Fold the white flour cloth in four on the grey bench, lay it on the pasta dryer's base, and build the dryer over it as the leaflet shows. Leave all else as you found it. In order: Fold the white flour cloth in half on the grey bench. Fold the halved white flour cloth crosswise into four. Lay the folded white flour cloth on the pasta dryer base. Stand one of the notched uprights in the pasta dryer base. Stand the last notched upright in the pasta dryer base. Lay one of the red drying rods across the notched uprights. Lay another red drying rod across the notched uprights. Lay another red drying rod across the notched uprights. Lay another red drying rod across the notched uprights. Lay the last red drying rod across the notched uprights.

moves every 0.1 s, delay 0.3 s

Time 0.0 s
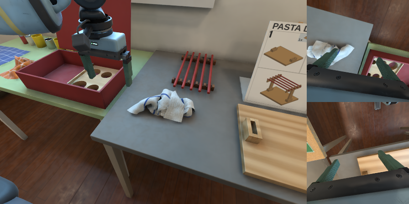C543 R638568247501600500405501532110e637532172 L472565342500600500405500532110e403523309 E518544

hold
E490499
E465495
E431491
E401486
E383484
E384484
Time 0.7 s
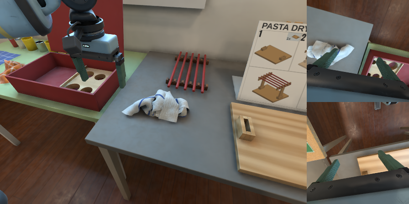C543 R636569262501600500402501520110e643533188 L459565337500600500402500520110e395523297 E512543

E404487
E439492
hold
hold
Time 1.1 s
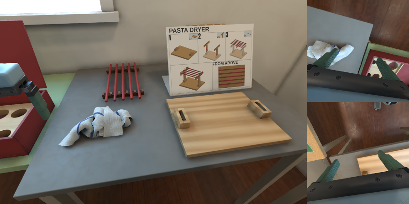C539 R607570320501600501404501473110e648534257 L416567304500600500404500473110e378524239 E484539

hold
hold
hold
hold
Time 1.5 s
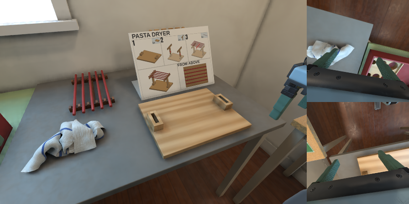C538 R597570330501600501407501462110e644534272 L409567295500600500407500463110e378525225 E478538

hold
R500496500e500494499 L500496500e499506502
R500489500e500485498 L500488500e498510505
R500481500e500479498 L500481500e499508506
R500475500501500500500e500479499 L500475500501500500500e501504508
R501474500e500480500 L501475500e502500507
R501476500e500478500 L501476500e503494506
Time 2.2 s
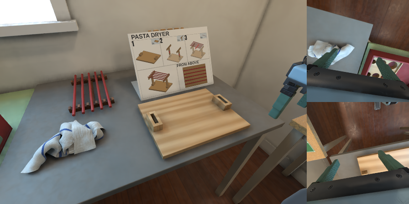C538 R597570331501600501407501462110e644532273 L409566295500600501407500462110e377530228 E478538

R500478500e500477499 L500478500e503491505
R499479500e500477499 L499479500e504492504
R500478500e500475499 L500479500e504492505
R500479500e500473498 L501479500e505492505
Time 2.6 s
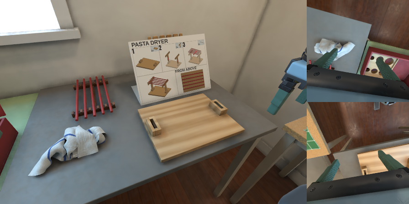C538 R596568333501600501407501462110e643532275 L408564297500600502407501463110e377537232 E478538

R500484500e500475499 L500485500e504490503
R500491501499500500500e500482499 L500492500499500500500e502491500
R500498501 L500499501
hold
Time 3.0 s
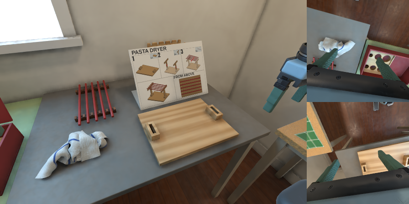C538 R595569336501600501407501462110e642530277 L407565300500600501407501462110e378544237 E478538

L500499500
hold
hold
E506506
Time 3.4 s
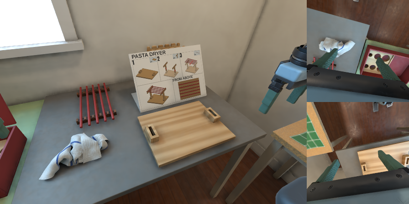C538 R594571337501600500407501462110e641531278 L406567301500600500407500462110e378546237 E478538

E525526
E546549
E557561
E547550
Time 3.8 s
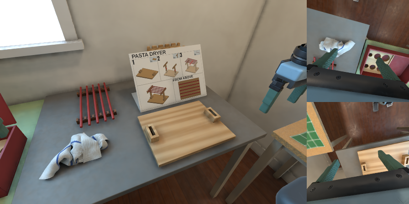C539 R596570336501600501407501463110e642531276 L407567302500600501407500464110e378545239 E479539

hold
hold
hold
hold
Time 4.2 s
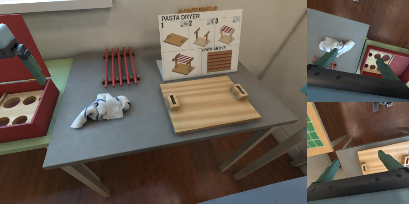C552 R615566316501600500401501484110e648527248 L424563323500600501401500484110e382542267 E491552

hold
hold
L507511503500499500460e501497501
L514523507500497499460e502495502
R500500500 L521534510500496498460e504496504
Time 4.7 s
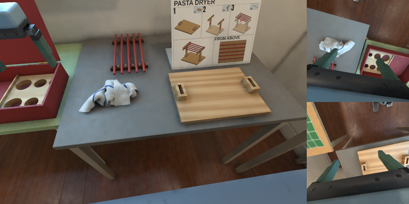C553 R617566314501600500401501486110e648527245 L426563325500600501401500486110e383541270 E492553

L526542512500495498460e508501508
L528546513501494498464e512510512
L529547514501494498500e515518514
L529547514501494498500e517522514
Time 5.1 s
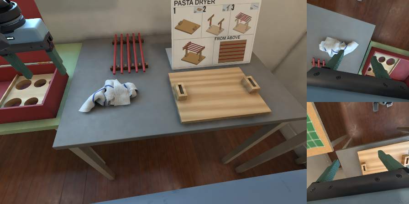C553 R617566314501600500401501486110e648527245 L434576329502600500402502481062e385540272 E492553

L529547513501494498500e518521514
L527545512501494498500e519526513
L524539511500495499500e519526511
L518529509500496499500
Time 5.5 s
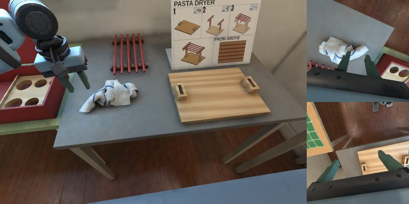C553 R617567314501600500401501486110e648527245 L447598335505600501404505472040e392549278 E492553

L513519506
L506509503501499499500
hold
hold
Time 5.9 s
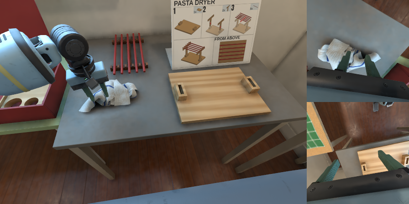C553 R617566314501600500401501486110e648527245 L455610339506600502406506466040e399557282 E492553

hold
B501500501
B504499511
B511499529
B518499545
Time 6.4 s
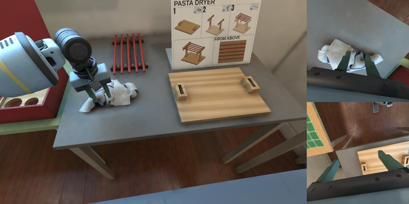C553 R617566314501600500401501486110e648527245 L456611339507600502406507466040e399558282 E492553

B521499553
B520498550
B516498539
B508499519
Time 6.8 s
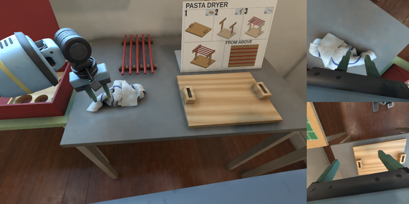C553 R617566314501600501401501486110e647527249 L455611339507600502406507466040e397558281 E492553

hold
hold
hold
hold
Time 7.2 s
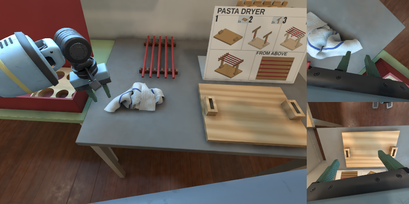C553 R617566313501600500401501486110e648527244 L456611339507600502406507466040e399557281 E492553

hold
hold
hold
L498512500
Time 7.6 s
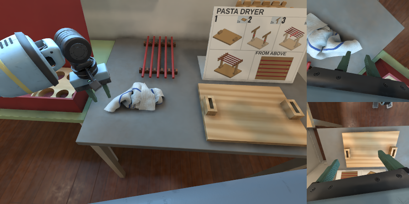C553 R617566314501600500401501486110e648527245 L456611339507600502406507466040e399558282 E492553

L497524500500501500500
L496529499
L497524499
L499520500
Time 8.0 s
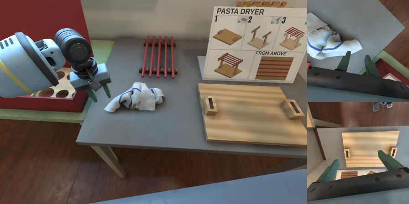C553 R617566314501600500401501486110e648527245 L455614339507600502406507466040e399560282 E492553

L501517500
L501510500
L500504500
hold
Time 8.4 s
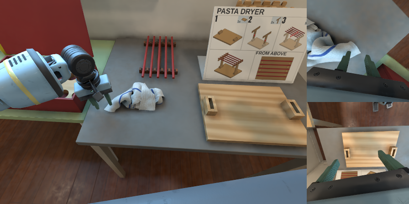C553 R617566314501600500401501486110e648527245 L454624339507600502406507466040e400565281 E492553

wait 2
L500501500
L500502500
L500504500
L500504500
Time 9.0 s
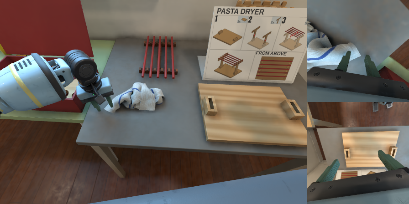C553 R617566314501600500401501486110e648527245 L454626339507600502406507466040e400565281 E492553

L500504500
L501504500
L501504500
L500504500500501500500
